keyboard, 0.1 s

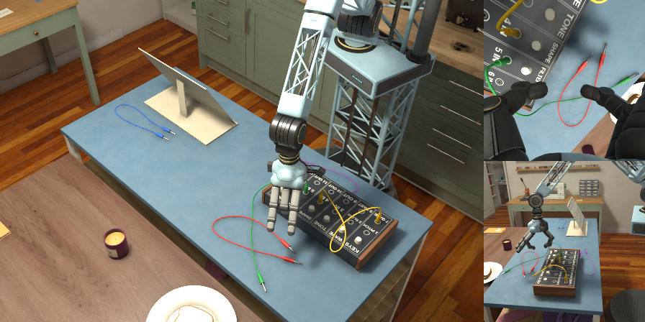R 144 1186 1019, 8 99 -7, -29 -4 -95, 50, tips 0 -38 159, 30 125 156, 0 35 161, -30 125 157. Base. Camera 1325, 0 70 71, 100 0 0

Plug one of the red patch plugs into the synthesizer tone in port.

> a8 f6 s6 k1 q1 l3
